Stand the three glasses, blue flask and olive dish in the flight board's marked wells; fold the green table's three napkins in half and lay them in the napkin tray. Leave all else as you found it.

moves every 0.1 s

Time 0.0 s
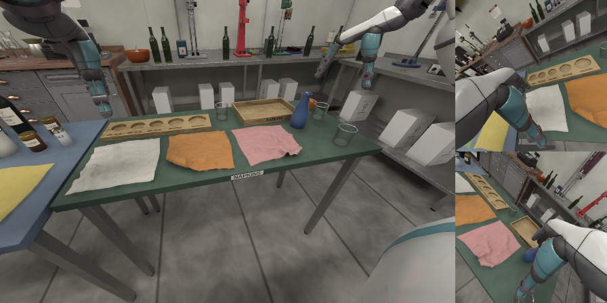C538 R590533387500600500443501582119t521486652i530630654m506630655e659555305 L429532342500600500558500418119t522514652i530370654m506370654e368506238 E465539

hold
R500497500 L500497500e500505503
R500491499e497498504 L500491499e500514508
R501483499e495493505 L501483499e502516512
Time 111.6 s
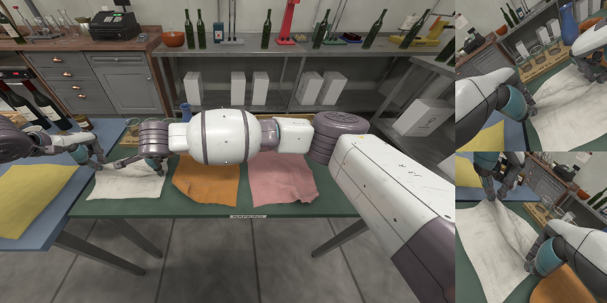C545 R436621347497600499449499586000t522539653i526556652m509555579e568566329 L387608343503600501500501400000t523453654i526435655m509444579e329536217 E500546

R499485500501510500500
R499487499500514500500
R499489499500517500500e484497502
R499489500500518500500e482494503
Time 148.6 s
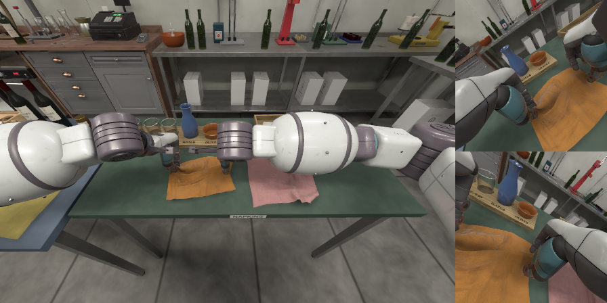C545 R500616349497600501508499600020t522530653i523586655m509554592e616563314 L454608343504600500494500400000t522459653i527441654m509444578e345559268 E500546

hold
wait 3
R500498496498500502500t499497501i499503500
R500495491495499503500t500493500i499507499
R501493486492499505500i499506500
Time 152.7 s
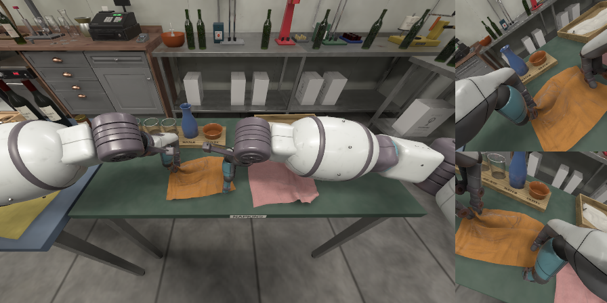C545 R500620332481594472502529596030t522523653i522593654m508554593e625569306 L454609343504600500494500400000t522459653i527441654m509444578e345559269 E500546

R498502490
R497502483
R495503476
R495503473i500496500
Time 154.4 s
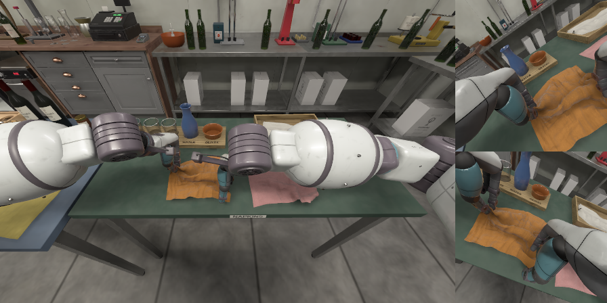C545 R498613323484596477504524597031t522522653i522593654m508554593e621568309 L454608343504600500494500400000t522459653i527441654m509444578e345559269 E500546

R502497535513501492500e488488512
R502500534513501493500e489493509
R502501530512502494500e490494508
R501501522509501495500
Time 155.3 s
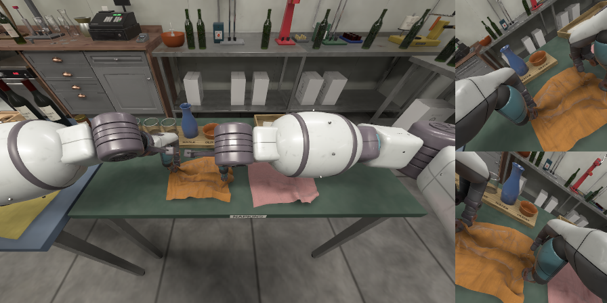C545 R499613342496600499509501600032t522522653i522594654m508554593e615563315 L454608343504600500494500400000t522459653i527441654m509444578e345559268 E500546

R500506501502499500500t500504500i500498500
R500511502503499501500t500507500i501494500
R500510502t500510500i501491500
Rt500507499i500493499m500500499
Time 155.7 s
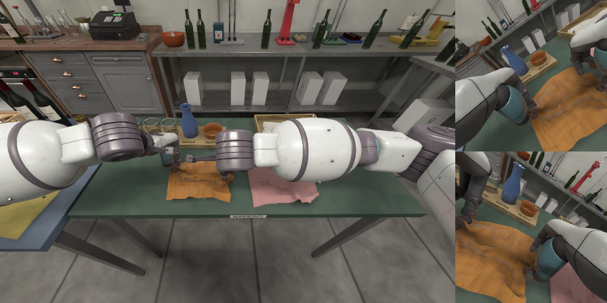C545 R499616342496600502508498600023t522528653i523589654m508554593e616565314 L454608343504600500494500400000t522459653i527441654m509444578e345559268 E500546

Rt499498500i499501500m500501500
Rt500499501i500500501
Rt500501500i500499500
Rt501518496i502483496m500500498
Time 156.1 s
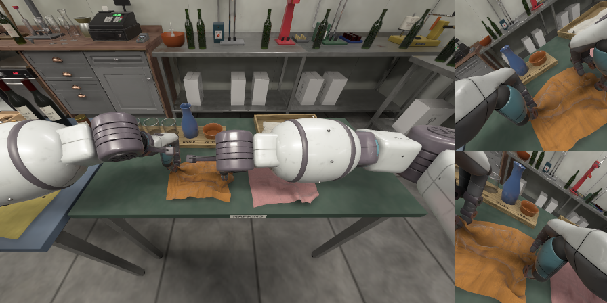C545 R499616342495600502508498600021t521529653i523587655m508555592e616565314 L454608343504600500494500400000t522459653i527441654m509444578e345559269 E500546

Rt500502500i500498500m500500501
Rt500505500i500496500m501500500
Rt501513497i502488497m500500497
Rt500496501i500503501m500500501
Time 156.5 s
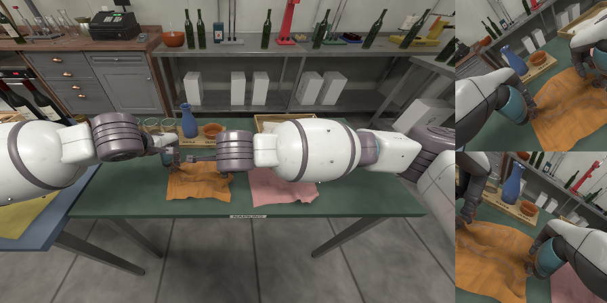C545 R499616342495600502508498600006t522540652i524577653m509555591e616565313 L454608343504600500494500400000t522459653i527441654m509444578e345559268 E500546

hold
hold
hold
R500502500i499501500
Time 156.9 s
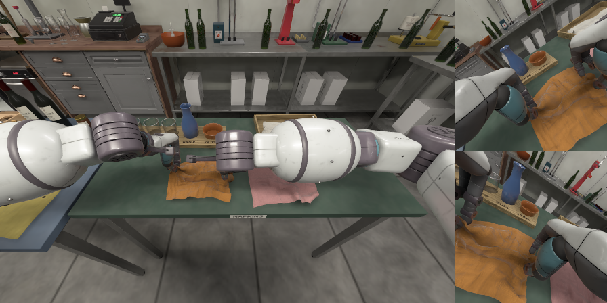C545 R499616342495600502508498600016t521533653i523584655m508554593e616565313 L454608343504600500494500400000t522459653i527441654m509444578e345559268 E500546

R500509500499500500500
R500515500
R501517500499500500500
R500514500
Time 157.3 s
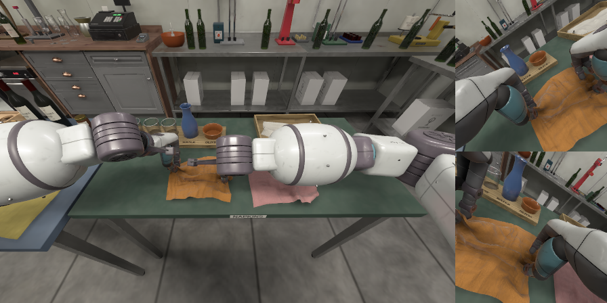C545 R499620342495600501508499600017t521532653i523584655m508554593e616568313 L454608343504600500494500400000t522459653i527441654m509444578e345559268 E500546

R500510499
R500508499
R500506500
R501505500
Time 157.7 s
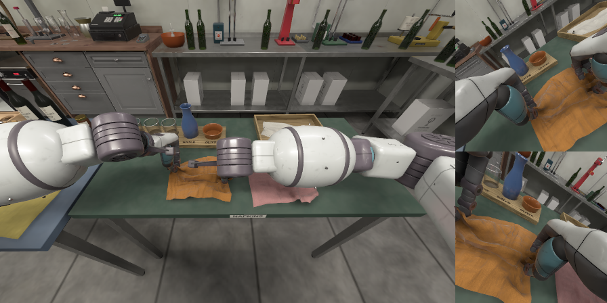C545 R499622343495600501508499600017t521532653i523585655m508554593e616569313 L454608343504600500494501400000t522459653i527441654m509444578e345559269 E500546

R500504500
hold
R500504500499500500500
hold
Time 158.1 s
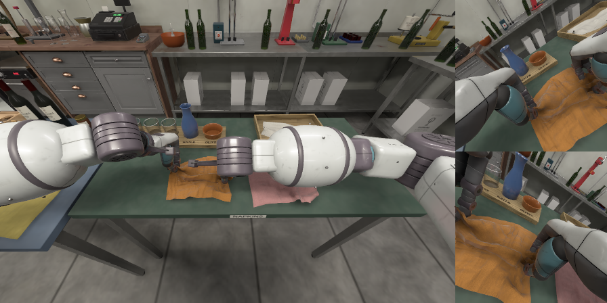C545 R499622343495600500508500600017t521532653i523584655m508554593e616569312 L454608343504600500494500400000t522459653i527441654m509444578e345559269 E500546

R501503500
hold
Rt500499500
R500504499
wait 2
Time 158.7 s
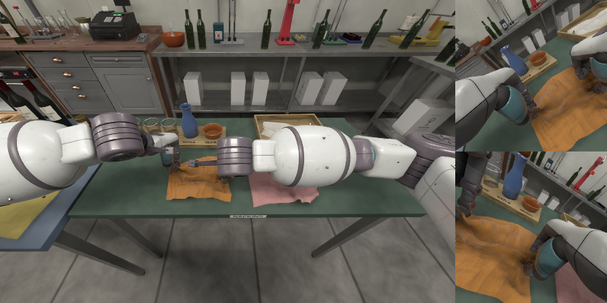C545 R499622343495600500508500600017t521532653i523584655m508554593e616569312 L454608343504600500494500400000t522459653i527441654m509444578e345559269 E500546

R500504500499499500500t500502500i500498500
R500504500499495500500t500505500i501495500
R500503500500492500500
R500503499500490500500t500505500i501495500
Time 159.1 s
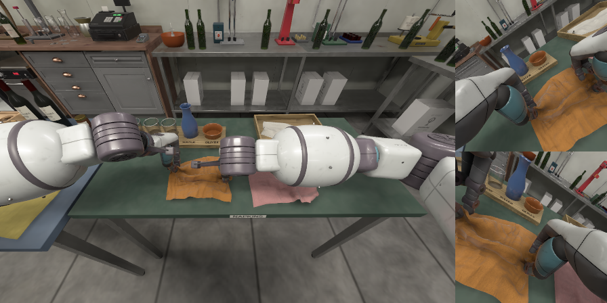C545 R499621343495600500500500600013t522535653i523582655m508554593e618568311 L454608343504600500494500400000t522459653i527441654m509444578e345559269 E500546

R500504499500490500500t500505500i501494500
R500503500500490500500i501494500
R500503500499490500500t499500500i500494500
R500504500499490500500i500493500
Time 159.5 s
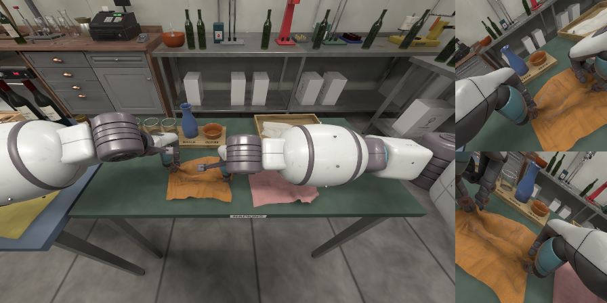C545 R499621343496600499488500599008t522537654i524577655m508554593e621567310 L454608343504600500494501400000t522459653i527441654m509444578e345559269 E500546

R501504500500490500500i501493500
R501504499500490500500i501492500
R500503499499490500500i501491499
R500504498499490500500i502489498
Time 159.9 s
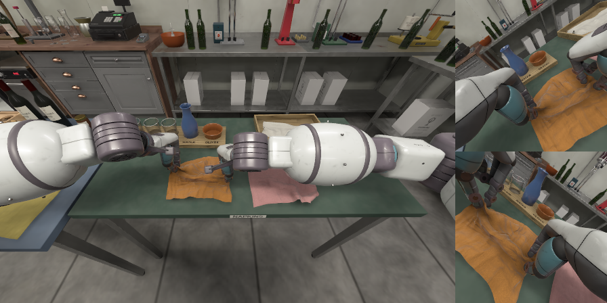C545 R499621343496600499473500596006t522536654i524570656m508554593e625565307 L454608343504600500494500400000t522459653i527441654m509444578e345559269 E500546

R500503499500489500500i502489498
R500503499500490499500
R500503501500490500500t499505499m500500499
R501503501500490500500t500511498i501494498m500500496
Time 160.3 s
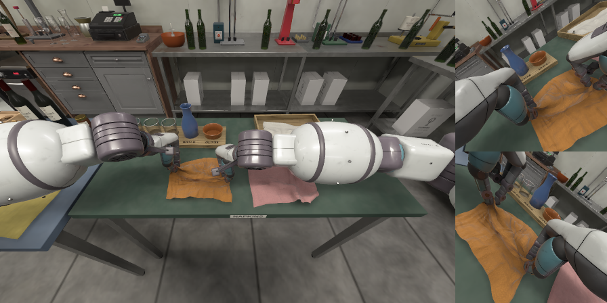C545 R499622342497600499462500592000t523537653i526560654m508554593e627564306 L454608343504600500494501400000t522459653i527441654m509444578e345559269 E500546

R501503501500491500500t500514497i501492497
Rt500513497i501492497m500500496
Rm500500496
Rm500500496
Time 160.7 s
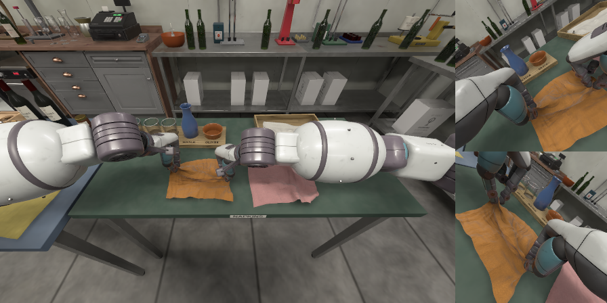C545 R499622342497600498455500589000t523540653i526559654m508555587e629563305 L454608343504600500494501400000t522459653i527441654m509444578e345559269 E500546

Rm500500496
Rt500512497m500500496
R501500501t500514497i502490496m500500496
R501494501500502500500m500500496
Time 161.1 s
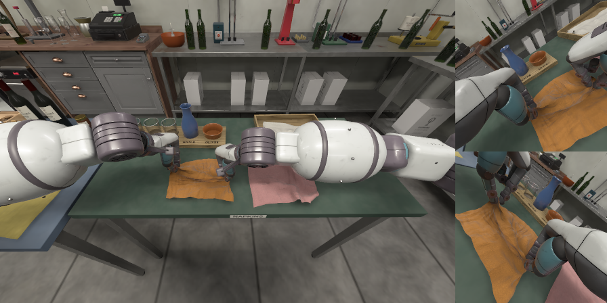C545 R499621342497600498455500589000t523541653i526560654m508555582e629563305 L454608343504600500494500400000t522459653i527441654m509444578e345559269 E500546

R500488501500505500500i502489496m500500497
R499486501500510501500t500515496m500501497
R499487500500514500500e490497509
R500488499500517500500e487499510
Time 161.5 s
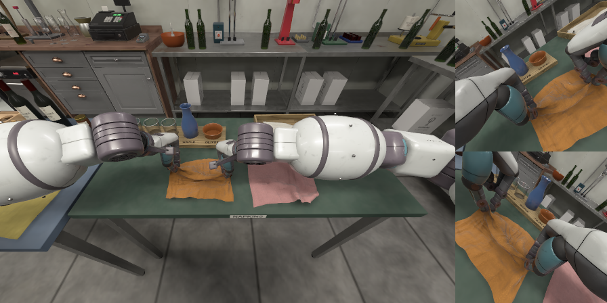C545 R499616343496600498469500595000t523542653i526560654m508556579e627562307 L454608343504600500494500400000t522459653i527441654m509444578e345559269 E500546

R499487499501518500500e485499512
R499488500500518500500e483500512
R499488501500517499500e482499513
R499488500500516499500e482499513
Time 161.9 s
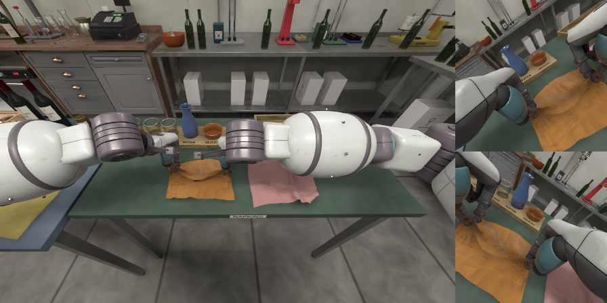C545 R499611343495600500494500600000t523542653i526560654m508556578e621562311 L454608343504600500494500400000t522459653i527441654m509444578e345559269 E500546

R499490500500514499500e484500511
R499493500500511500500e487500508
R499496500500507500500
hold
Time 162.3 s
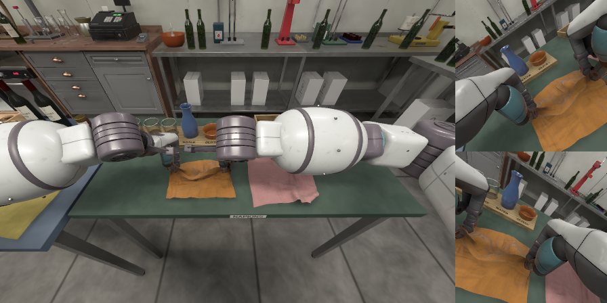C545 R499609342494600501508500600000t523542653i526560654m508556578e616562314 L454609343504600500494500400000t522459653i527441654m509444578e345559269 E500546

R500499500
hold
hold
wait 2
R500490500 L500490500
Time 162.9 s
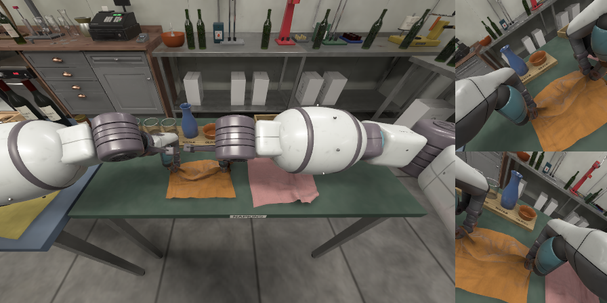C545 R499608342495600501507500600000t523542653i526560654m508556578e615562314 L454608343504600500494500400000t522459653i527441654m509444578e345559269 E500546

R501477500 L500477500
R502461501e500479505 L502461501
R506453502e503473504 L506453502
R518453508e514472496 L519453507
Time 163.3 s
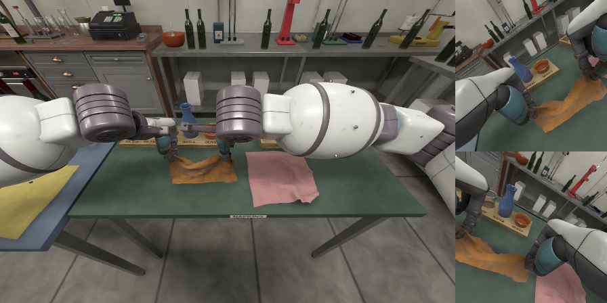C545 R500592343495600501507500600000t523542653i526560654m508556578e616555316 L456592344505600501494501400000t522459653i527441654m509444578e346554271 E500546

R533462515500499499500e530476484 L533461513500499500500e526490544
R546477521500498500500e542484473 L546476519e538497553
R553489523500498500500e547492465 L552489523500499501500e545502556
R555498524e546497461 L554498523500499501500e549505554
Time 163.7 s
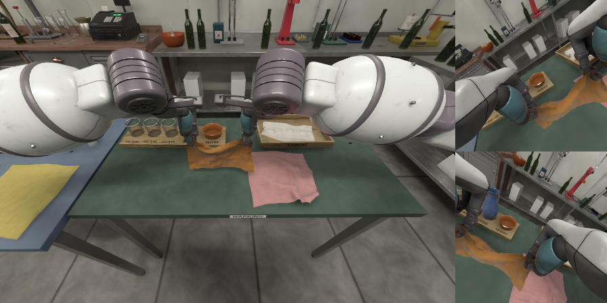C545 R519583351496600501505500600000t523542653i526560654m509556578e631548306 L474583352504600500496500400000t522459653i527441654m509444578e359552291 E500546

R554498524500499500500e542497460 L554499522500498500500e551504550
R554499524500498500500e539496460 L553499522500498500500e551503544
R554499523500498500500e535497461 L553499522e552502540
R555499524e531496462 L553499522501499500500e552501536
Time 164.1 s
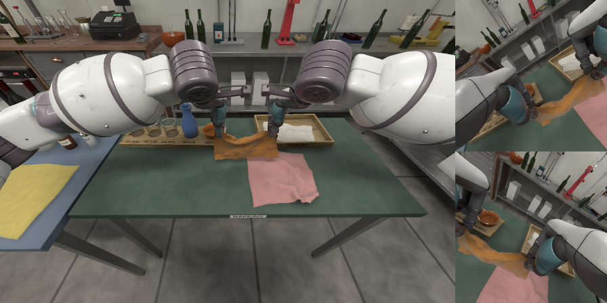C545 R541583361496600500503500600000t523542653i526560654m508556578e647546291 L496583361504600500498500400000t522459653i527441654m509444578e380554310 E500546

R554500523500498500500e527497464 L554500522501498500500e554500533
R554499524e524496466 L553499522e553499529
R554499523501499500500e521496468 L553499522500499500500e552499525
R554498524501499500500e518496471 L553500522500499500500e553498522
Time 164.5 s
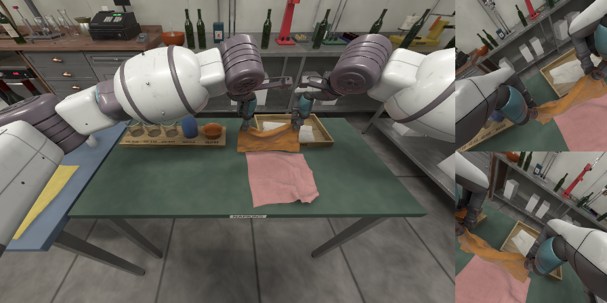C545 R563583371496600500501500600000t523542653i526560654m508556578e657545277 L518583370504600499500499400000t522459653i527441654m509444578e402553323 E500546

R554498523501498500500e515497474 L553499522501498500500e552496519
R554499524e513498477 L553499522e554495517
R554500524501499500500e510498480 L553499522e553496514
R554499524500499500500e508498484 L553500522501499499500e554495511
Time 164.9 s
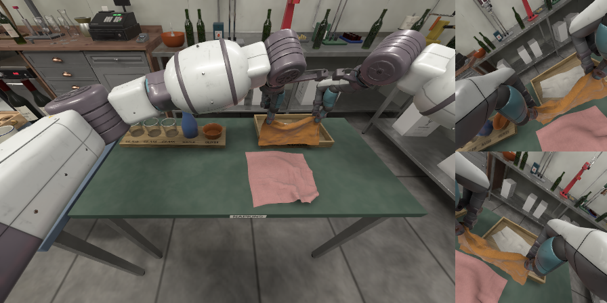C545 R585583381496600500498500600000t523542653i526560654m508556578e662544268 L540582380503600499502499400000t522459653i527441654m509444578e424551330 E500546

R552501523500498500500e506498487 L550501522501498499500e551495508
R538510521 L537510521
R522521520 L521521521
R507527520501500499500 L507528521
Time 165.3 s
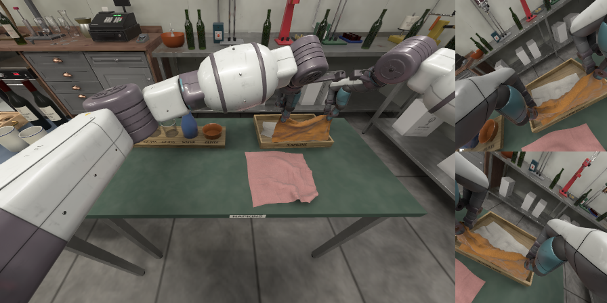C545 R599588390496600499496501600000t523542653i526560654m509556578e662544266 L553588389503600499503499400000t522459653i527441654m509444578e441552333 E500546

R500527521 L500528521
R498526521 L497527522
R500524523 L498525524e502508499
R500523524 L499523524
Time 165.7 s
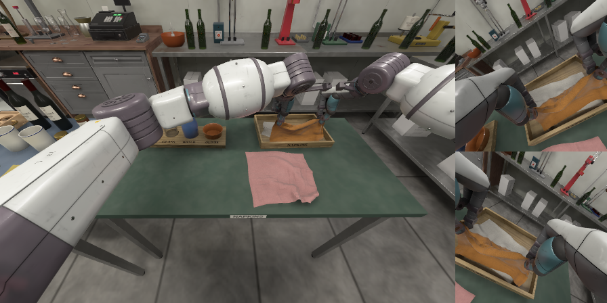C545 R599598399496600499496501600000t523542653i526560654m509556578e659549272 L553598398504600500503500400000t522459653i527441654m509444578e444556332 E500546

R499523525 L499523524
R499523525e489506517 L498524525
R499523525 L499523525
R500522524 L499523525
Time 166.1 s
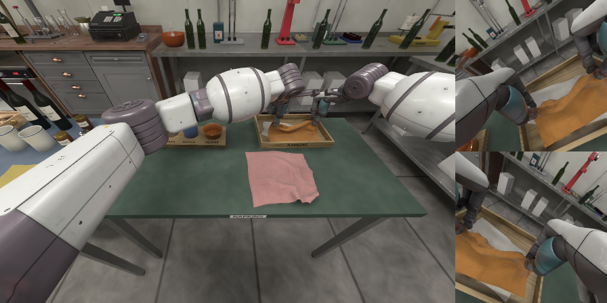C545 R599608409496600499496501600000t523542653i526560654m508556578e655552279 L553608408504600499503499400000t522459653i527441654m509444578e447560331 E500546

R499522523 L499522524
R500520521 L499520522
R499517518 L500516517e508503499
R499510510 L500510510
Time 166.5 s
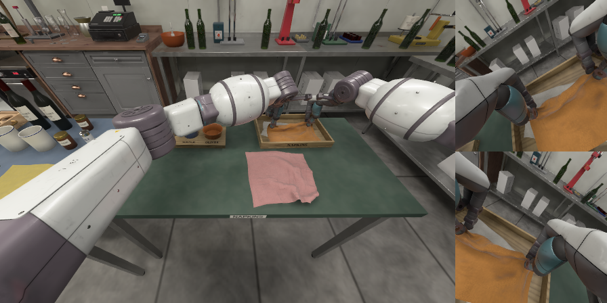C545 R598616418496600499496501600000t523542653i526560654m508556578e649556286 L553616416504600500503499400000t522459653i527441654m509444578e451563330 E500546

R500503503
hold
hold
hold
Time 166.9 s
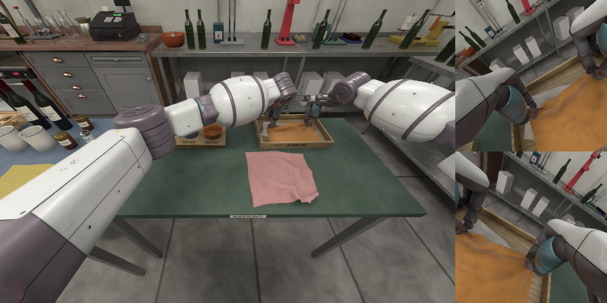C545 R599616418497600500496500600000t523542653i526560654m508556578e648556287 L552616416504600500503500400000t522459653i527441654m509444578e451563331 E500546

hold
R500501504 L499501506
R500502508 L499502511
R499502510 L500502514
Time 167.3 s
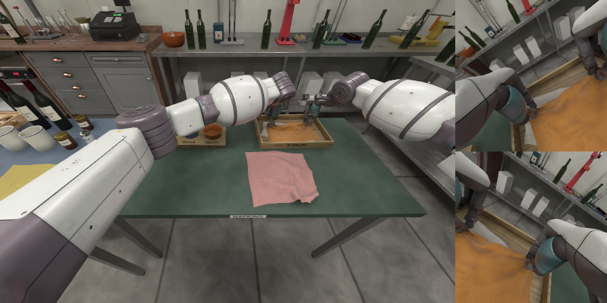C545 R598616420497600500496500600000t523542653i526560654m508556578e647557288 L552616419504600500503500400000t522459653i527441654m509444578e452563331 E500546

R500503510 L500503513
L500501508
L500500503
R500499500
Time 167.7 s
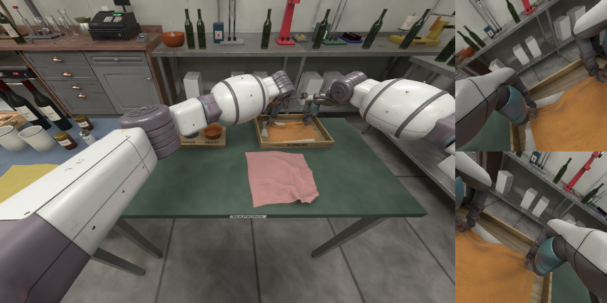C545 R598617422497600500496500600000t523542653i526560654m508556578e646557289 L552617422504600500503500400000t522459653i527441654m509444578e455563330 E500546

hold
hold
hold
Rt500512496i501491496m500500501 Lt501488497i501508497m500500501
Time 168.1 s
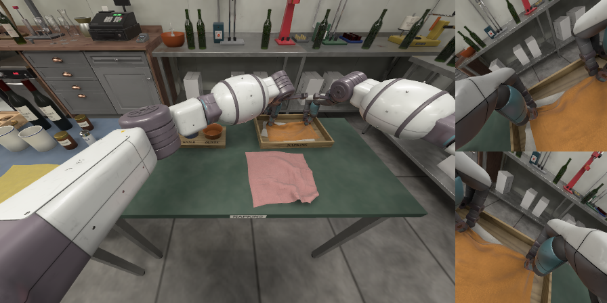C545 R598617422497600500496500600000t523542653i526561654m508556578e646557290 L552617422504600500503500400000t522459653i527441654m509444578e455563330 E500546

Rt499505498i499502500m500499506 Lt500495499i499497500m500501506
Rt499497499i497518502m500498510 Lt500502500i497484502m499502512
Rt499493500i498518500m500500507 Lt500504500i497482501m499500510
Ri498516500m500501508 Lt500505500i497480500m500500508
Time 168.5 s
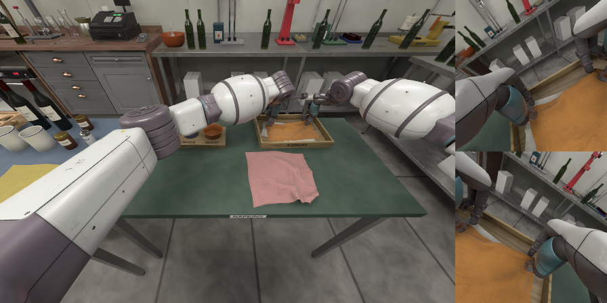C545 R598617422497600500496500600006t521539653i524576655m509554587e646557290 L552617422504600500503500400005t521461653i524427655m508445590e455563330 E500546

Ri499506500m500500506 Li499490499m500500504
Lm500500502
Lm500500501
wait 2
L500500501i500500501
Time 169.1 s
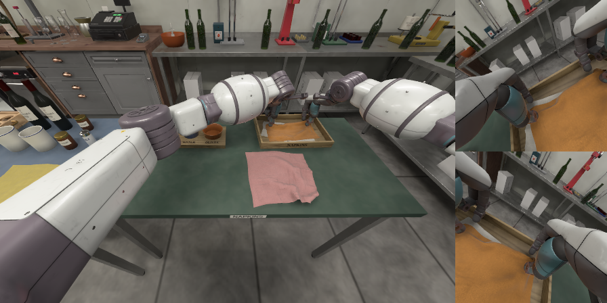C545 R598617422497600500496500600011t521536653i523580655m509554593e646557290 L552617422504600500503500400011t521464653i523420654m509445593e455563330 E500546

R500500502 L500500502
R500500504 L500500504
R499499507 L500499506i500501500
R500498508 L500498508
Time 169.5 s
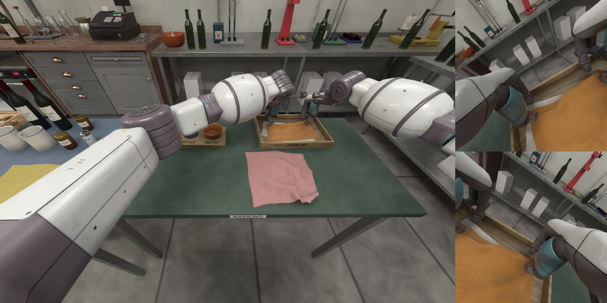C545 R598617424496600500496500600011t521536653i523580655m509554593e645557291 L552617424504600500503500400010t521464653i523420655m509446593e456563330 E500546

R500496508 L500496508
R500495506 L500496506
L500497503
hold
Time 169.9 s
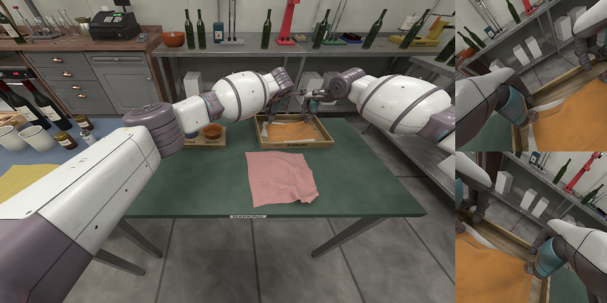C545 R598615426497600500496500600011t521536653i523580655m509554593e643557293 L552615426504600500503500400010t521464653i523420655m509446593e457562331 E500546

hold
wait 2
R500490500t500497500i500503499 L500490500t500503500i499497500
R500479499t500493500i499506499 L500479498t500507500i499493499e497487503
R497469490t500490501i499509500 L497469490t500510500i499490499
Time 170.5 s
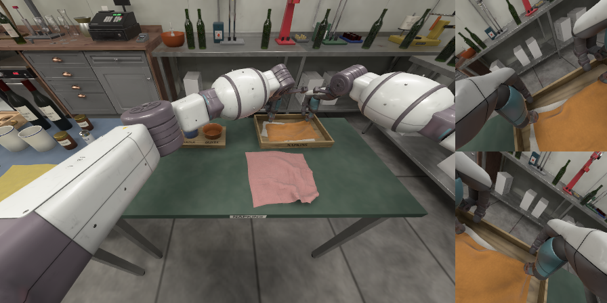C545 R598613426497600500496500600013t521535653i523581655m509554593e644556292 L552613426504600500503500400013t521465653i523419655m509445593e456559331 E500546

R493470477t500489500i498511500e515485485 L492470477t500511500i499489500
R489479462t500489500i499511500e521488477 L488479462t500511500i499489500
R486492452t500491500i499509500e524494469 L484493451t500509500i499492500
R484502446t500495500i500505500e524498466 L483502445
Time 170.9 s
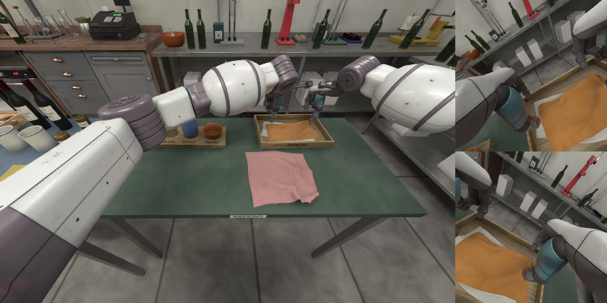C545 R594603412497600501496499600034t521520653i521596655m509554593e651552284 L548603412505600501503501400034t521479653i522404654m509445593e444558332 E500546

R484503446499500501500e522496467 L482503445
R484504445 L482503444
R484502446 L482502444498499501500e471505495
R483502445 L483503443e472506494
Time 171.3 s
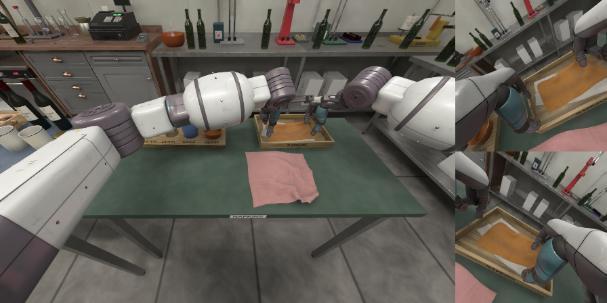C545 R588604390497600501497499600037t521519653i522598655m509554593e660550270 L541604389505600502504501400037t521482653i521402654m509445593e429561329 E500546

R483502445 L483502444e475506494
R484503445 L483503444e477508493
R484503446499499501500 L482502445e478507493
R484503446 L483503444e481508493
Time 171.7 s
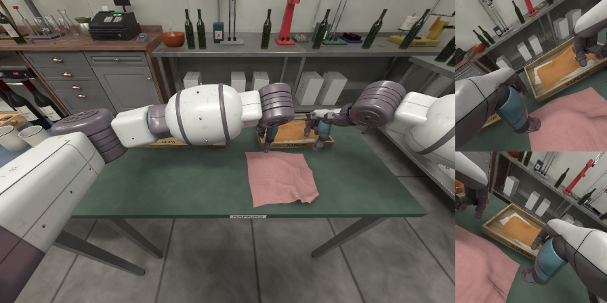C545 R582604368496600501496498600037t521519653i522598655m509554593e666548258 L534604367505600501504501400037t521482653i521402654m509445593e419564326 E500546

R484506446 L483506445e484510493
R486516454 L485516453e487513493
R489528465 L489528464e490517492
R494532480 L494532479e495517493
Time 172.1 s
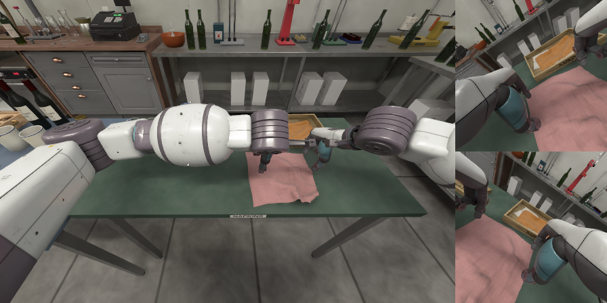C545 R576610349496600501496499600037t521519653i522598655m509554593e669548249 L529610348504600501504501400038t521482653i521402654m509445593e413570323 E500546

R498526493 L498526492e498513495
R500516498 L499516498e500508497
Le500503499
hold
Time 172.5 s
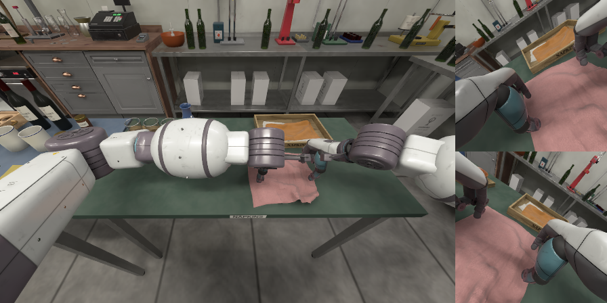C545 R575617347496600500496499600037t521519653i522598655m509554593e669549247 L528617345504600500504500400038t521482653i521402654m509445593e412573321 E500546

hold
hold
hold
R499502499499501500500 L500502501
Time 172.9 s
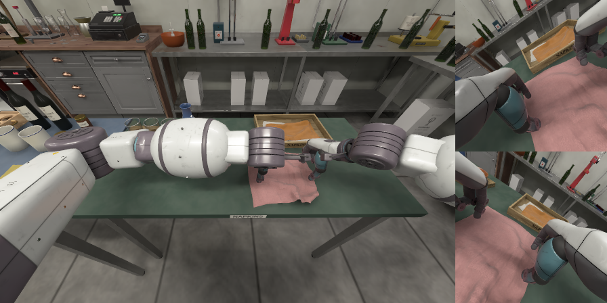C545 R575617347496600500496500600037t521519653i522598655m509554593e669549247 L528617345504600500504500400038t521482653i521402654m509445593e412573322 E500546

R498504496499504500500 L499505502
R498509495499505500500 L499510503500501500500
R499514497 L499514502
R500515499 L500515501
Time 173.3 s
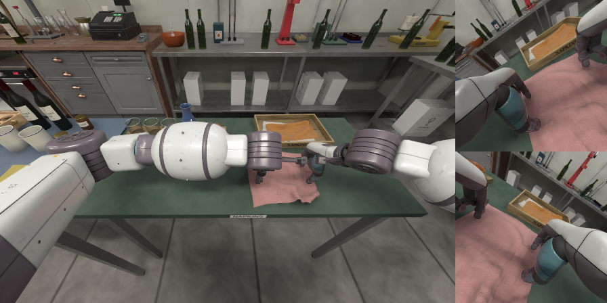C545 R575621345496600499501501600037t521519653i522598655m509554593e669550249 L528621346504600500503500400037t521482653i521402654m509445593e412575321 E500546

R501511500 L500510500
R501507499 L500507500
R501506500500501500500 L500506500
R501505500 L500505501
